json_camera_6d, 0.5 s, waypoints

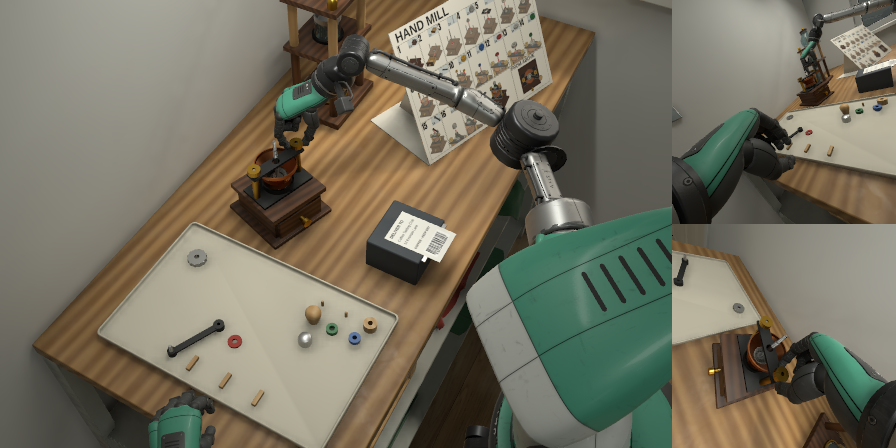R -76 -159 1398, -1 63 78, -100 1 -3, 9, tips 10 31 125, 19 64 125, 7 45 70, -10 42 62, -21 41 56. L -194 298 1091, 14 10 98, 21 97 -13, 16, tips 15 -32 124, 21 -62 125, 4 -62 125, -13 -63 122, -28 -65 109. Base. Camera 2004, -1 -63 -78
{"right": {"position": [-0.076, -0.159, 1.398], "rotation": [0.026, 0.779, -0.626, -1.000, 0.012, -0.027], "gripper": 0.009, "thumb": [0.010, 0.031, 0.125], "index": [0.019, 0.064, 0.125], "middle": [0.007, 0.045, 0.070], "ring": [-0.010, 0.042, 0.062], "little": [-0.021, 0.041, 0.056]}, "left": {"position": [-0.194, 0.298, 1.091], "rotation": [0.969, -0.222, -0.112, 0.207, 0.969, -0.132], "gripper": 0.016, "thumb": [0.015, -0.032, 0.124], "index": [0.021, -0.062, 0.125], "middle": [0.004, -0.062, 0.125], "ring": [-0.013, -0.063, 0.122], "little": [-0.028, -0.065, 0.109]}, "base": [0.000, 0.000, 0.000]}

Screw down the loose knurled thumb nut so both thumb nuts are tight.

{"right": {"position": [-0.076, -0.158, 1.398], "rotation": [0.026, 0.779, -0.626, -1.000, 0.011, -0.027], "gripper": 0.016, "thumb": [0.016, 0.026, 0.124], "index": [0.014, 0.070, 0.125], "middle": [0.007, 0.045, 0.069], "ring": [-0.010, 0.042, 0.062], "little": [-0.022, 0.041, 0.056]}, "left": {"position": [-0.194, 0.298, 1.091], "rotation": [0.969, -0.222, -0.111, 0.207, 0.969, -0.132], "gripper": 0.016, "thumb": [0.015, -0.031, 0.124], "index": [0.021, -0.062, 0.125], "middle": [0.004, -0.063, 0.125], "ring": [-0.013, -0.063, 0.122], "little": [-0.028, -0.064, 0.109]}, "base": [0.000, 0.000, 0.000]}
